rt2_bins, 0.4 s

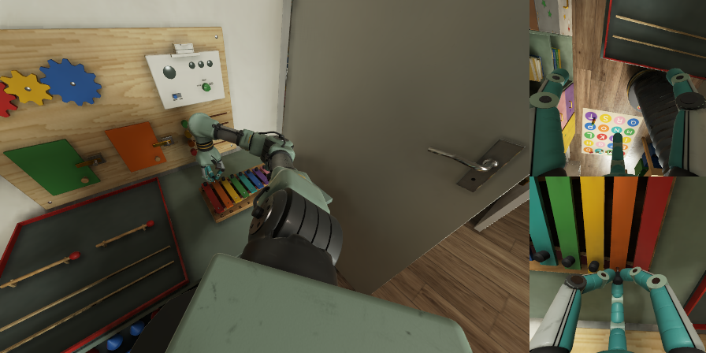R 413 -575 80, 0 0 -100, 92 40 0, 8, tips 0 -12 146, 11 6 146, -11 6 146. L 578 117 291, 0 0 -100, 0 -100 0, 142, tips 0 82 147, 71 -41 147, -71 -41 147. Base. Head -75 41. Camera 48 -83 590, 20 -72 -66, -96 -27 0

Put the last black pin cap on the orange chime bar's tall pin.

0 128 129 124 128 128 128 255 128 128 128 128 128 128 128 129 129 128 128 128 128 128 128 0 128 128 128 128 128 128 128 128 128 128 128 128 128 128
